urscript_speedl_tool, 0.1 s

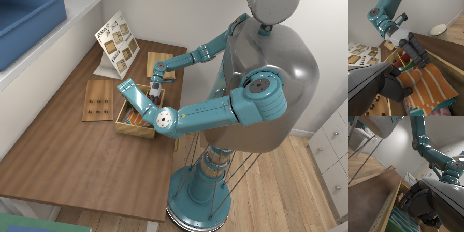R 2 782 828, -6 91 -40, -14 -40 -90, 1, tips 16 42 123, 21 57 125, 4 58 125. L -84 784 804, -1 100 -10, -11 -10 -99, 0, tips 17 -42 122, 21 -57 125, 4 -57 124. Base. Camera 853, 10 70 71, 99 -14 0

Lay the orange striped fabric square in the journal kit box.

speedl(in_tool([0.000, -0.004, 0.010, 0.00, 0.00, 0.00]), a=5) # right
rq_move(255) # right
set_thumb([0.000, 0.000, 0.000]) # right
set_index([0.000, 0.000, 0.000]) # right
set_middle([0.000, 0.000, 0.000]) # right
speedl(in_tool([0.000, 0.000, 0.000, 0.00, 0.00, 0.00]), a=5) # left
rq_move(255) # left
set_thumb([0.000, 0.000, 0.000]) # left
set_index([0.000, 0.000, 0.000]) # left
set_middle([0.000, 0.000, 0.000]) # left
set_base([0.000, 0.000, 0.00])
